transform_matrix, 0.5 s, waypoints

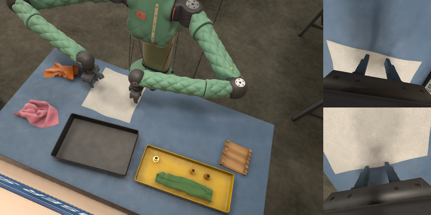R 622 -151 36, 0 0 -100, 100 1 0, 44. L 617 129 36, 0 0 -100, 100 1 0, 44. Base. Camera 1150 373 1089, -45 -8 -89, -35 93 9
right matrix: -0.008 1.000 0.001 0.622 1.000 0.008 0.005 -0.151 0.005 0.001 -1.000 0.036; gripper: 0.044
left matrix: -0.014 1.000 0.001 0.617 1.000 0.014 0.005 0.129 0.005 0.001 -1.000 0.036; gripper: 0.044
base: 0.000 0.000 0.000

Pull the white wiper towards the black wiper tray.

right matrix: -0.008 1.000 0.003 0.623 1.000 0.008 0.004 -0.153 0.004 0.003 -1.000 0.014
left matrix: -0.013 1.000 0.003 0.618 1.000 0.013 -0.003 0.127 -0.003 0.003 -1.000 0.014
